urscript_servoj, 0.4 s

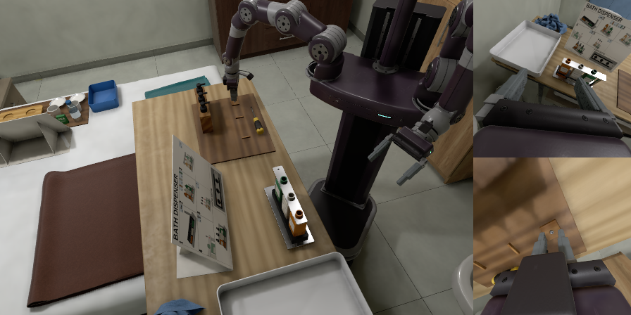R joints 94 68 12 79 0 20 -30, 29 -628 52, 0 -1 -100, -89 -45 0, 24. L joints 13 -12 53 136 140 55 2, 369 137 325, 75 -37 -55, -44 -90 0, 94. Torso joints 861. Base. Camera 1046 122 1062, -52 -39 -76, -54 84 -7
servoj([1.6399, 1.1855, 0.2144, 1.3806, -0.0021, 0.3538, -0.5306]) # right
rq_move(189) # right
servoj([0.2221, -0.2064, 0.9322, 2.3727, 2.4471, 0.9590, 0.0349]) # left
rq_move(0) # left
set_torso([0.861])
set_base([0.000, 0.000, 0.0000])

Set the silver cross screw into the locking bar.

servoj([1.6378, 1.1943, 0.2146, 1.3740, -0.0021, 0.3515, -0.5287]) # right
set_base([0.000, 0.000, 0.0001])
